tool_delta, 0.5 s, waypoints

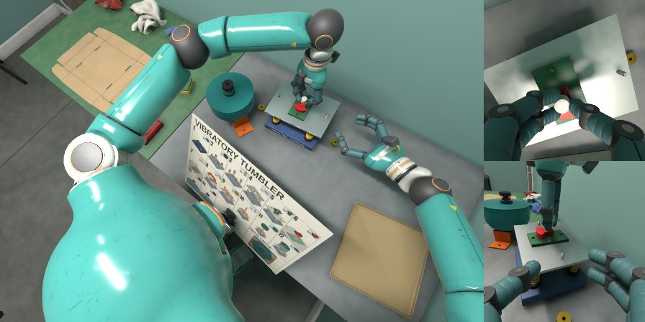R 244 570 287, -49 25 84, 83 -16 53, 53, tips 0 -36 145, 12 35 147, -12 34 146. L 133 578 399, 0 100 0, 55 0 -84, 8, tips 0 13 145, 12 -12 146, -12 -11 146. Base. Camera 728, -10 94 33, 99 10 0

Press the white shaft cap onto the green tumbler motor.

R500500500500500500501t500500500i500500500m500500500 L500500503500500500492t500494498i500504499m500505497
